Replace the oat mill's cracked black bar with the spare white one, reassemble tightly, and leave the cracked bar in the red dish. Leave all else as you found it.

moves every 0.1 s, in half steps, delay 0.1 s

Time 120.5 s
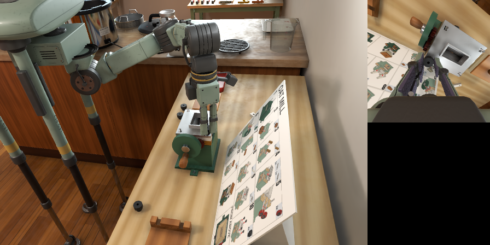C537 R507618403500600500456500590023e483581487

R500500500500384500500
R500500500500382500500e487474507
R500500500500384500500e495488502
R500500500500386500500
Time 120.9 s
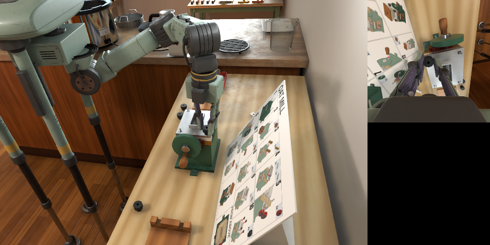C537 R507618403500600500407500536023e481577487

R500500500500384500500
R500500500500384500500e502502501
R500500500500382500500
R499500502500382500500e503506499
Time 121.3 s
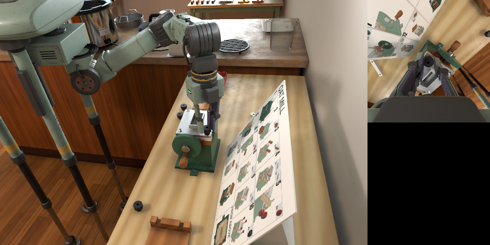C537 R507618403500600500413500451023e481577487

R499500502500386500500
R499500502500382500500
R497500501500382500500e503502499
R497500501502384501500
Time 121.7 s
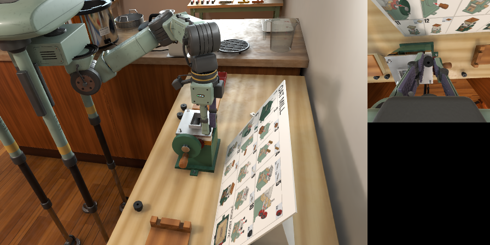C537 R507618403500600500480500402023e480576487

R497500501501382503500e501504498
R497500501500384500500
R497500501500382500500e501500498
R497502501499384502500e504506500
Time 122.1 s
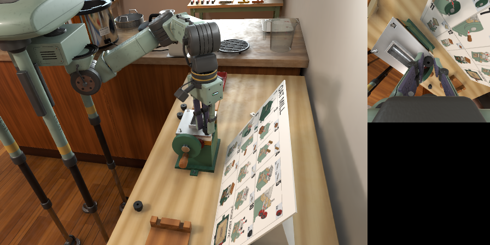C537 R507618403501600500563500422023e480576487

R496502500499386502500
R496502500500392500510
R496502498500432500508
hold
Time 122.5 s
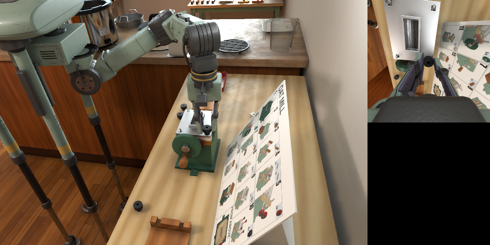C537 R507618403500600500600500494028e480575487

R500500500
R502500501500500500500
hold
R500500500
hold
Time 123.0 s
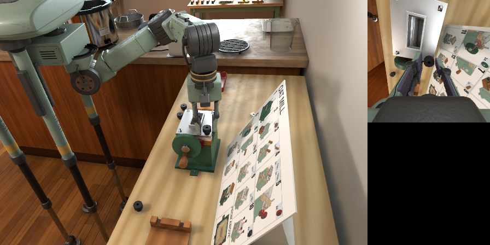C537 R507618403500600500600500495031e480575487

hold
R500500500500548500500e503506499
R500500500500596500500
R500500500500614500500e512524500
R500500500500618500500
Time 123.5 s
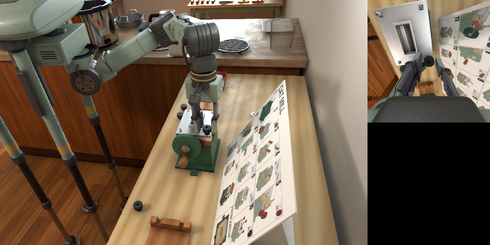C537 R507618403500600500588500453031e481577487

R500498500500618500500e509520496
R500500500502618501500
R500500500502616501500e507520495
R500502500500614500500
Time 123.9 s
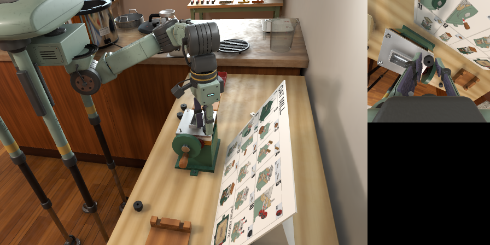C537 R507618403500600500520500402031e483582487

R500500500500616500500e506518497
R500500500500618500500
R500500500500616500500e505516496
R500500500500618500500e500500500
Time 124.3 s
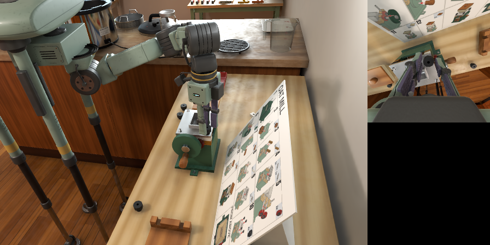C537 R507618403500600500430500429031e485587485

R500500500500616500500e496490503
R500498500500616500500
R500500500500618500500e503510499
R500500500500620500500e496490503
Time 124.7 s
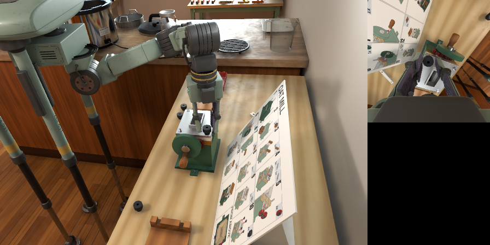C537 R507618403500600500400500509031e485587485

R500500500500614500500e496490503
R500498500500614500500
R500500500500618500500e502506501
R500502500500618500500e496488503
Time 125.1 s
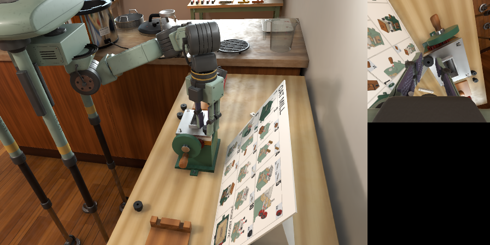C537 R507618403500600500441500581031e485587485

R500498500500618500500
R500500500500614500500e504510497
R500502500500618500500e498494504
R500500500500616500500e495488504
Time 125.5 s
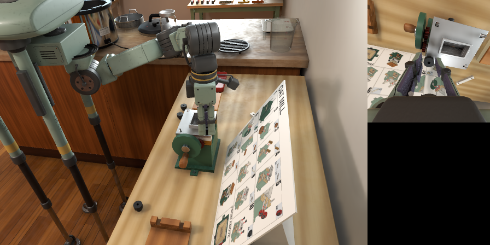C537 R507618403500600500514500599031e485587485

R498498499498618499500
R500500500500608500483e505518498
R500502500500570500500
R500498500500524500500
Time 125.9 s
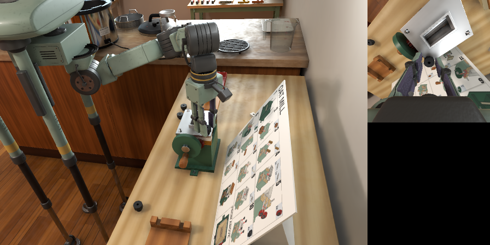C537 R507618403500600500583500556027e485588485

hold
hold
hold
hold
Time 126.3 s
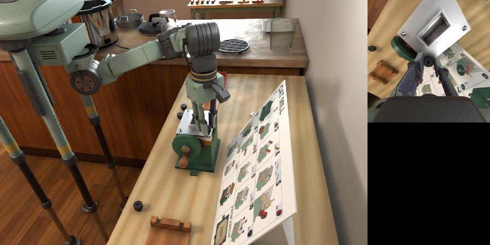C537 R507618404500600500584500555023e485588485

hold
hold
hold
R496498498499450502500e497490501
R496498498499402502500
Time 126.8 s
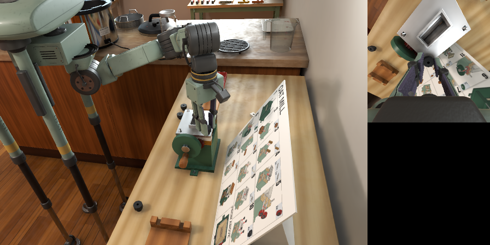C537 R507618404500600500584500555023e485588485

R496498498500382500500e494482503
R498498499500382500500
R499498497500384500500e491478504
R499498497500380500500
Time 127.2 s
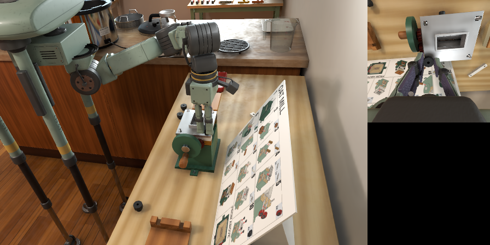C537 R507618404500600500511500599023e484584486

R499498497500382500500e489474503
R499498497500382500500
R498498499500382500500e490476506
R500498500500382500500
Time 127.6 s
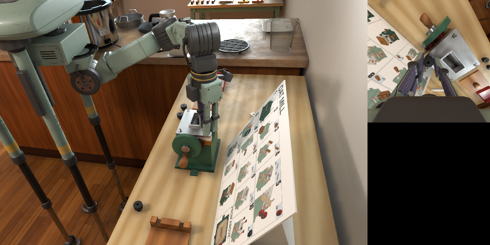C537 R507618403500600500431500572023e482579487

R500500500500382500500e489478503
R500500500500382500500e496492500
R500500500500386500500
R500500500500382500500e500500500
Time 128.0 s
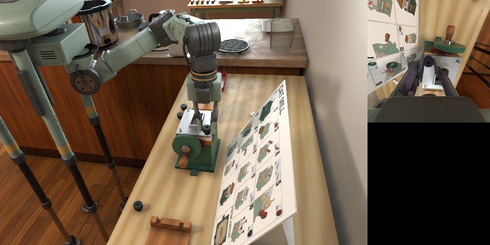C537 R507618403500600500400500493023e480577487

R500500500500384500500
R500500500500384500500e500498500
R499500502500384500500e504506502
R499500502500382500500
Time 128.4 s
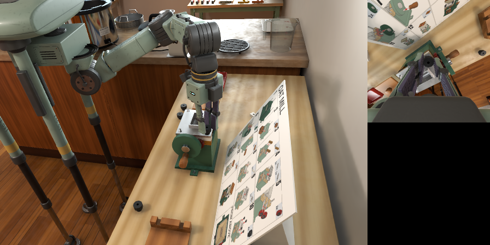C537 R507618403500600500441500419023e481577487

R497500501502384501500e501502498
R497500501502382501500
R497500501500382500500e500500500
R497500501500384500500e503506499
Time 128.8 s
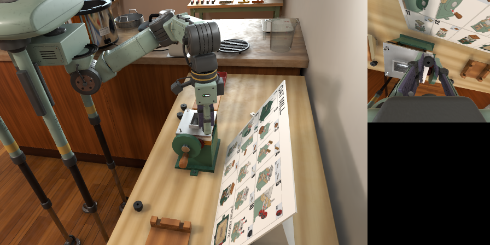C537 R507618403500600500524500403023e480576487

R497500501499384502500
R497500501499382502500
R497500501499382502500e499496497
R496500500500394500510
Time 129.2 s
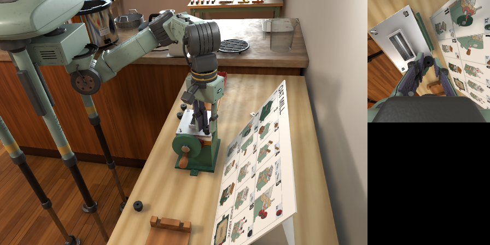C537 R507618403500600500590500456023e480576488

R496500500500432500508
R498500499499474502500
hold
hold
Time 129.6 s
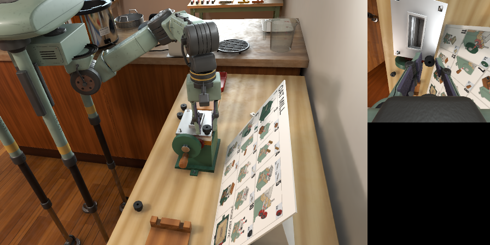C537 R507618403500600500600500496031e480575488

hold
hold
R500500500500548500500
R500500500500596500500e511520497
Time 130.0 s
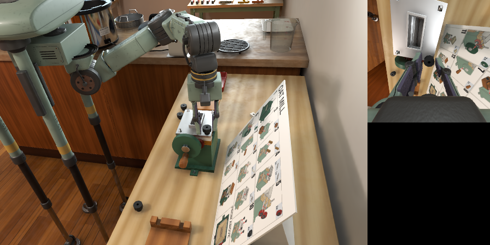C537 R507618403500600500600500491031e480575488

R500500500500614500500
R500500500501618498500e509522496
R499500502501618498500
R500500500500618500500e507520495
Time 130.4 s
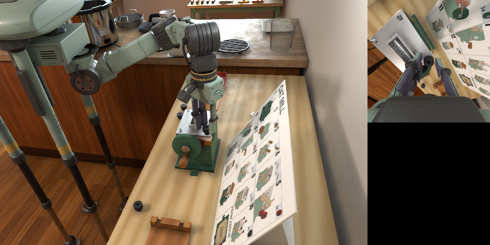C537 R507618403500600500550500413031e483581487

R500500500500616500500
R500500500500616500500e507518495
R500500500500616500500
R500500500500620500500e507514492
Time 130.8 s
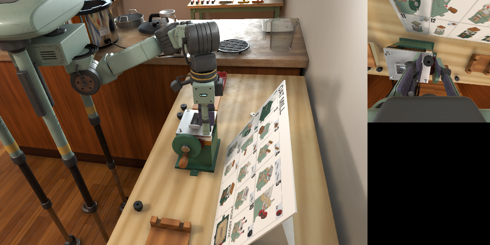C537 R507618403500600500476500403031e484585486

R500500500500616500500
R500500500500616500500e497492501
R500500500501616498500
R500498500501616498500e500502500
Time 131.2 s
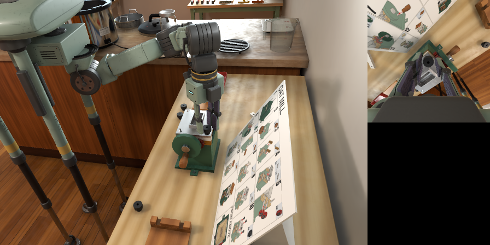C537 R507618403500600500411500455031e485587486

R498502499500618500500e498492499
R500500500500618500500e496490503
R500498500500616500500
R500500500500616500500e505512496
